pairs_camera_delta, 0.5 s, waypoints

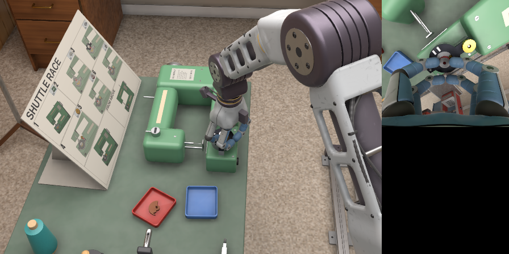R 96 33 1184, 4 66 75, 67 -58 47, 15, tips 19 -17 131, 18 15 131, -18 8 128, -18 -9 128. Base. Camera 999, -4 -66 -75

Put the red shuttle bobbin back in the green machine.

position x=+0 y=+3 z=+3 grip=-15 thumb thumb_x=+0 thumb_y=+4 thumb_z=-2 index index_x=+0 index_y=-5 index_z=-2 middle middle_x=+0 middle_y=+0 middle_z=+0 ring ring_x=+0 ring_y=+0 ring_z=+0
